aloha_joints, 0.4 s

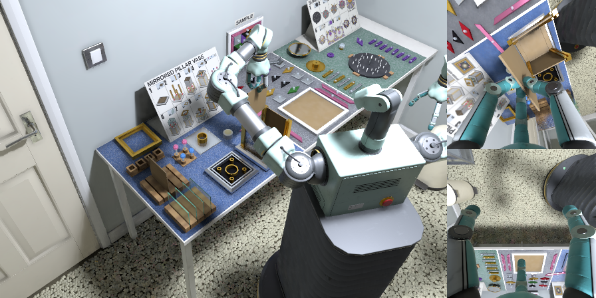R joints 120 88 -94 122 -132 144 69, 304 -452 254, 0 0 -100, 0 100 0, 142, tips 0 -82 147, 71 41 147, -71 41 147. L joints 113 33 -100 81 -110 117 -138, 552 197 290, 1 -2 -100, -84 -54 1, 0, tips 0 10 147, 5 -4 146, -6 -4 146. Torso joints 314. Base. Camera -705 610 1329, 67 -15 -73, -21 -98 1
[1.976, 0.568, -1.738, 1.413, -1.916, 2.035, -2.417, 0.00, 0.000, 0.010, 0.147, 0.005, -0.004, 0.146, -0.006, -0.004, 0.146, 2.090, 1.540, -1.638, 2.133, -2.307, 2.522, 1.212, 1.00, 0.000, -0.082, 0.147, 0.071, 0.041, 0.147, -0.071, 0.041, 0.147, 0.314, 0.000, 0.000, 0.000]

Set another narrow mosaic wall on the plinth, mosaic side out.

[1.851, 0.600, -1.724, 1.494, -1.953, 1.915, -2.311, 0.07, 0.000, -0.008, 0.137, -0.015, 0.008, 0.132, 0.013, 0.008, 0.132, 2.090, 1.539, -1.638, 2.133, -2.307, 2.521, 1.212, 1.00, 0.000, -0.082, 0.147, 0.071, 0.041, 0.147, -0.071, 0.041, 0.147, 0.314, 0.000, 0.000, 0.000]
